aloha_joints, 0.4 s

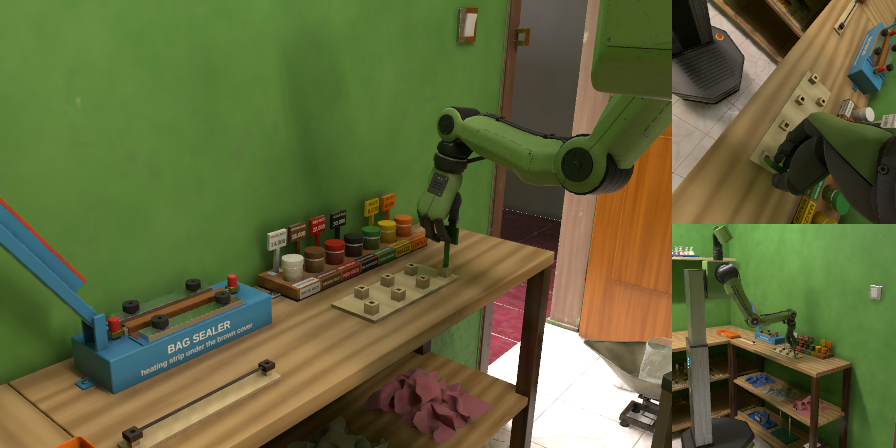R joints 24 -7 76 -92 -103, 546 -123 903, 28 -48 -83, -13 84 -53, 12, tips 15 30 125, 24 58 126, 7 58 126, -10 41 66. Torso joints 854. Base. Camera -380 755 1320, 79 -52 -30, -55 -84 1
[0.421, -0.128, 1.326, -1.597, -1.800, 0.13, 0.015, 0.030, 0.125, 0.024, 0.058, 0.126, 0.007, 0.058, 0.126, -0.010, 0.041, 0.066, 0.854, 0.000, 0.000, 0.000]

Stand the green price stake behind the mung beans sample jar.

[0.422, -0.129, 1.361, -1.633, -1.800, 0.00, 0.015, 0.038, 0.123, 0.023, 0.053, 0.124, 0.006, 0.058, 0.124, -0.010, 0.041, 0.061, 0.854, 0.000, 0.000, 0.000]
